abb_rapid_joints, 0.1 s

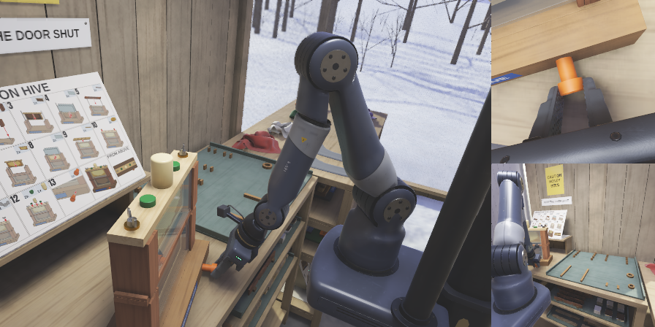R joints -36 40 125 -150 16 166, 383 199 25, 47 17 -86, 33 -94 -1, 25. Torso joints 556. Base. Camera 80 783 639, 36 -83 -43, -89 -44 9
MoveAbsJ [-36.3,39.6,125.0,-149.8,16.0,165.7], vmax, fine, tool0;
g_MoveTo 25.4;
Set_torso [556.1];
Set_base [0.0,0.0,0.0];

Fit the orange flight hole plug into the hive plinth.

MoveAbsJ [-36.2,39.7,124.6,-149.4,15.8,165.1], vmax, fine, tool0;
g_MoveTo 0.5;
